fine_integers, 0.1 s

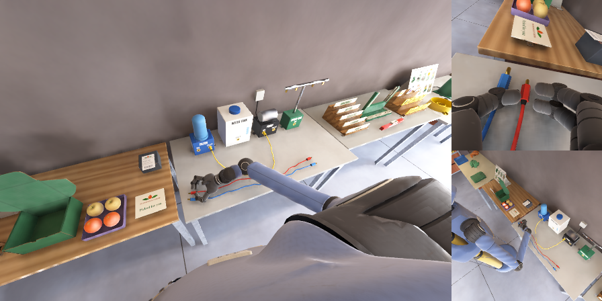R 592 -39 19, 25 76 -61, 96 -12 24, 20, tips 0 -21 158, 15 22 160, -15 22 160. Base. Head -24 49. Camera 123 -38 889, 60 -26 -76, -41 -91 0
59156,-3948,1943,-17719,-17665,-11051,1997,0,-2089,15755,1517,2162,15982,-1517,2153,15991,0,0,0,-4177,8560

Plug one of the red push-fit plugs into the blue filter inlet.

59119,-3858,1834,-17690,-17764,-11220,2472,0,-2589,15955,1517,2166,15969,-1517,2212,15960,9,3,0,-4171,8559
